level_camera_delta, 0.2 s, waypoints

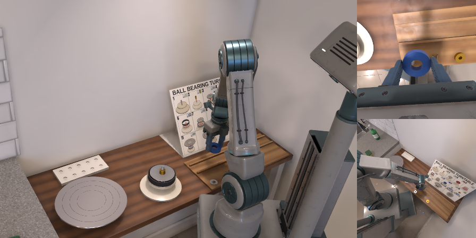R 239 914 1244, 0 100 1, 81 -1 58, 55. Base. Camera 1060, 6 54 84, 99 -10 0

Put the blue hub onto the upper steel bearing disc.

R447500473500500500495 B500500500
